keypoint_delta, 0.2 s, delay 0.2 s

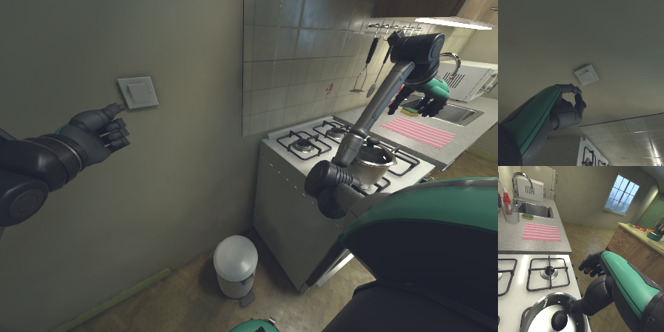R 487 177 507, 19 91 36, 98 -19 -3, 62, tips 15 8 124, 21 85 126, 4 85 125, -12 86 122, -28 88 109. L -225 142 330, 58 -6 81, 76 -31 -57, 0, tips 33 -78 94, 28 -110 121, 5 -40 64, -10 -37 58, -22 -38 54. Camera 476, 2 64 77, 100 -4 0

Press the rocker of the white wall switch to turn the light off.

R499500500505498500496500500t500499500i500500499m500500500r500500500l500500500 L517483539460516529458523520t500500501i500500500m500501500r500500500l500500500
